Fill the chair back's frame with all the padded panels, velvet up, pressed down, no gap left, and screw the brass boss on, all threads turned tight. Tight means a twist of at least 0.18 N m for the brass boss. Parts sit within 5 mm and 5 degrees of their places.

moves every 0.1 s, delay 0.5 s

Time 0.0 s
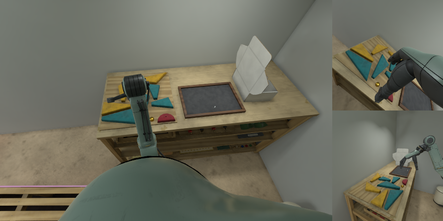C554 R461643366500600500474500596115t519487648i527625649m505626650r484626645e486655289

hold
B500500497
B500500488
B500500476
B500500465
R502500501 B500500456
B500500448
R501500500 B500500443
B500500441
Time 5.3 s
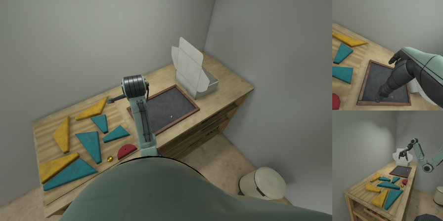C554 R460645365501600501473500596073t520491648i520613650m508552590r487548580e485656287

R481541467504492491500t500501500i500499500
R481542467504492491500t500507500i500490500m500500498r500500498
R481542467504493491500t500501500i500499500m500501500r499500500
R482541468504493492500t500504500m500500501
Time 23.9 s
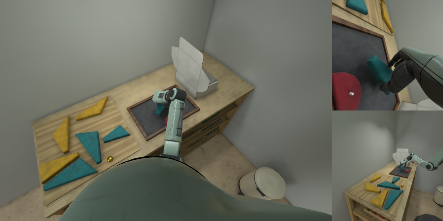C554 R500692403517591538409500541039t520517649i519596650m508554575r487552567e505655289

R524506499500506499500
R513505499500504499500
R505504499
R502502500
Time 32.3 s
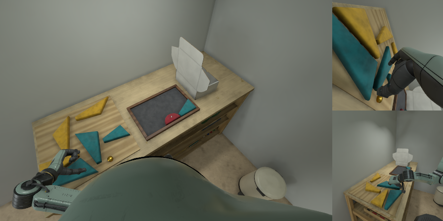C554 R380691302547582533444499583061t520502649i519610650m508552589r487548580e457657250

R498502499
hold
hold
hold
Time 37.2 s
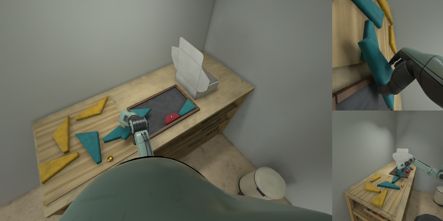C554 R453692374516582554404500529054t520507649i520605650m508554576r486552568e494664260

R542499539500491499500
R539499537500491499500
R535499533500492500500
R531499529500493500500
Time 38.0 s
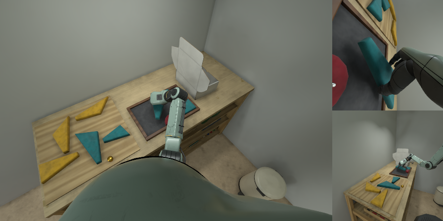C554 R491692410499582557400500498054t520507649i520605650m508554576r486552568e507648301

R509506507
R504505503500499499500
R501502501
R500500501
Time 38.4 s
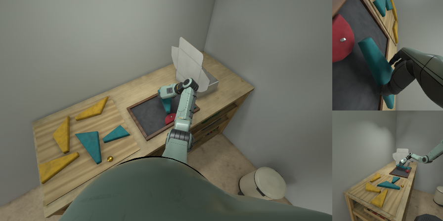C554 R502693421493582557401500488054t520507649i520605650m508554576r486552568e515636315

R500501500
hold
hold
R500502500
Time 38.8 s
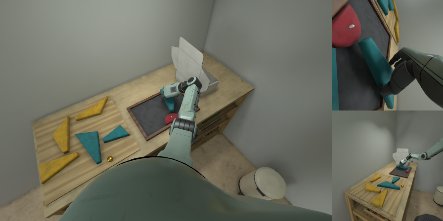C554 R506696425492582556401500486054t520507649i520605650m508554576r486552568e517631320

R501506500
R501508500
R500510500
R500511500501500500500
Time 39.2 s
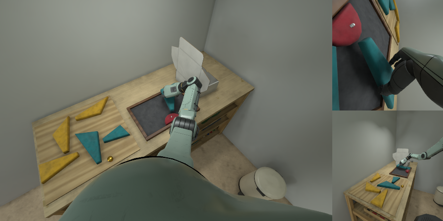C554 R506696425492582556401500486054t520507649i520605650m508554576r486552568e517631320

R500511499
R500509499
R500506500
R500505500
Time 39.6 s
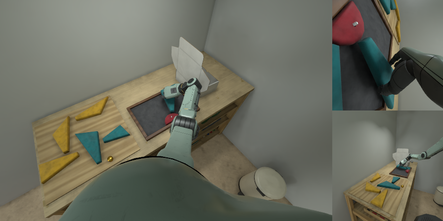C554 R506700425492582556401500486054t520507649i520605650m508554576r486552568e517629321

R500506500
hold
R500501500t500511500i501489500
R500500500t500504500i500496500
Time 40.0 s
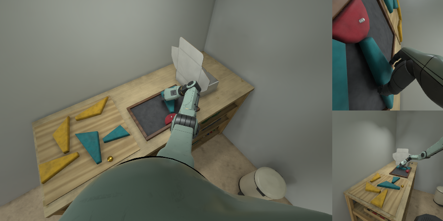C554 R506704425492582557401500486054t520507649i520605650m508554576r486552568e518628322

Rt500499500i500501500
hold
Rt500499500i500501500
Rt500499500
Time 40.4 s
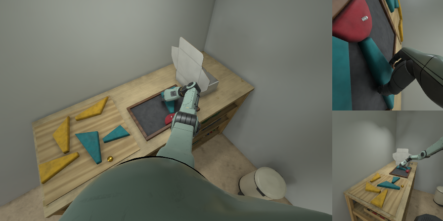C554 R506705425492582557401500486054t520507649i520605650m508554576r486552568e518626323

Rt500497500i500503500
Rt500495500i500505500m500499504r500498503
Ri500503500m500498508r501497507
Rt499498500m500498509r501497508
R500499500m500499508r500499507
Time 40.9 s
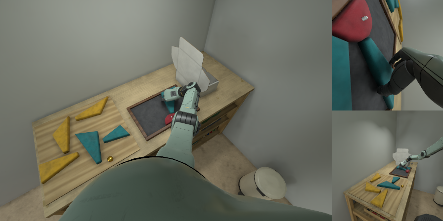C554 R506705425492582557401500486057t520505649i520607650m508554576r486552568e518626323

R500490500m500500506r500499505
R499481500r500500503
R497478500500500501500r500500502
R493481499499500502500
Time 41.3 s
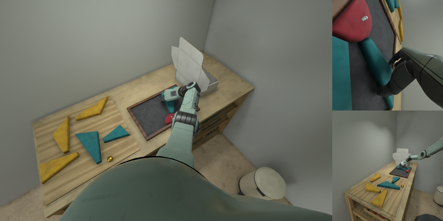C554 R506705425492582557401500486062t520501649i520611650m508552583r487549574e518626323

R485489499499500504500
R477497498499500506500
R475503498499500507500m500500501
R478505498500500506500
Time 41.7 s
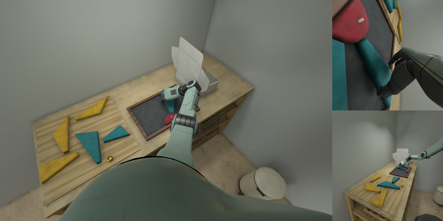C554 R505699425492582557401500486062t519501649i520611650m508552589r486549579e517630320

R487506499
R496508500
R500507500
R501505500
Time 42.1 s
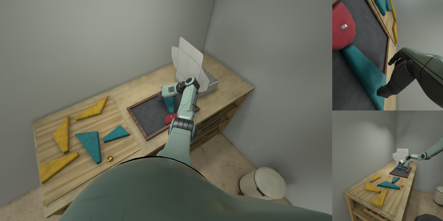C554 R496696424485582555401492486062t519501649i520611650m508552589r486549580e515632319

Rt502500500
Rt503500500
R500504500499499501500t504500500
hold
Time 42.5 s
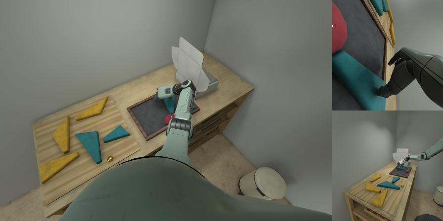C554 R493699424483581556402489486062t518501649i520611650m508552590r486549580e514632320

hold
R499497499499500501500t505499501i500501500
R498490499499501501500
R495483497498503501500t504499500
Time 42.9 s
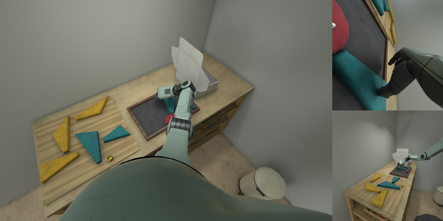C554 R493699424484581556402490486062t517501648i520611650m508552590r486549580e514631320

R491480493497506500500t499500500
R484486487495510499500t498500500
R479493484494513499500
R474497482493517499500
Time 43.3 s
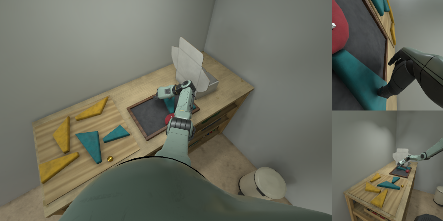C554 R493697424484582555401490486063t521500649i520612650m508552590r486549580e513633318

R470499479491520500500t499500500
R467499476490522501500
R466499475491522501500
R466499475491523502500
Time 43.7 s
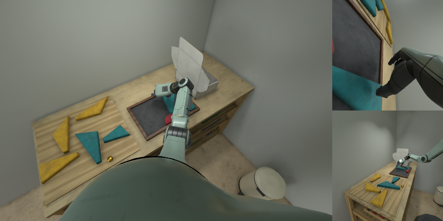C554 R487691419492586551400490501063t520500649i519612650m508552590r486549580e507643309

R466500475490524503500
R466500476491524504500
R466500475492523504500
R467500475492523505500
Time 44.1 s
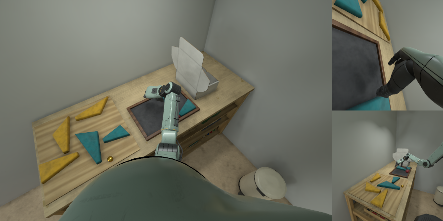C554 R473691408507592538406493534063t520500649i519612650m508552590r486549580e498653295

R468500475492524505500
R468499475493524506500
R468500475494523506500
R468500475495523507500
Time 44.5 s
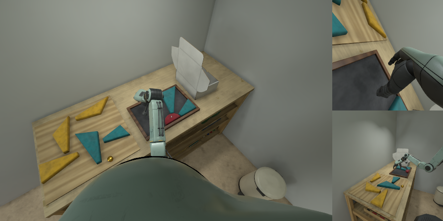C554 R459691396513597522425495566063t520500649i520612650m508552590r486549580e490657285

R468500474496524507500
R468500473496525507500
R467500473497525508500
R468500473498524508500
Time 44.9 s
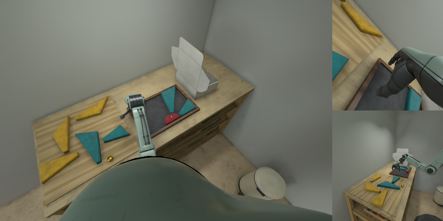C554 R444691385510599507455498589063t520500649i520612650m508552590r486549580e485659278

R468500472499524508500
R467500472500525508500
R467501471501525508500
R467501471501525507500
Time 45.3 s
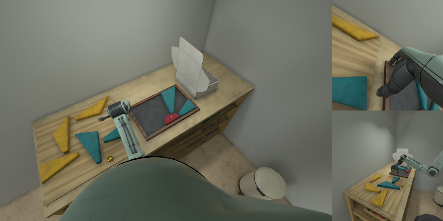C554 R429691372499600500491500600063t520500649i520612650m508552590r486549580e480660273

R467500471502526507500
R466500471503526507500
R465500470504525507500
R465501470505525506500
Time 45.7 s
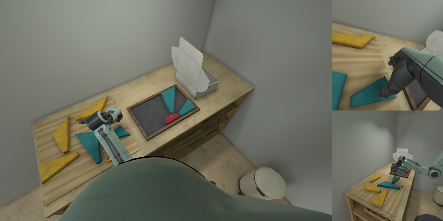C554 R414691360488599503529500596063t520500649i520612650m508552590r486549580e474660268

R470506474505522505500
R476510480504517504500
R484510487502511502500
R492508493501506501500
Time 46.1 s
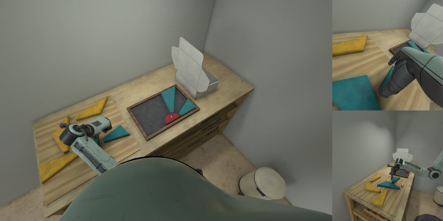C554 R401691349481597513560500580063t520500649i520612650m508552590r486549580e464658266

R497506496500503501500
R498503498500502501500
hold
hold
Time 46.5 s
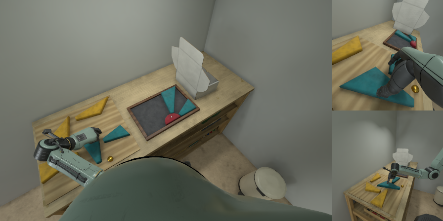C554 R388694338481594528582499557063t520500649i520612650m508552590r486549580e454654266

hold
R500505500
R499511500500499500500
R499514500
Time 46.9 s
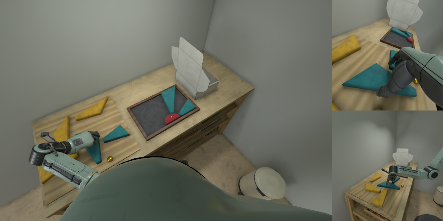C554 R387696337482594529584500554063t520500649i520612650m508552590r486549580e452653265

R500514500
R500513500
R501511500t500501500i500498500
R500507500t500504500i500494500
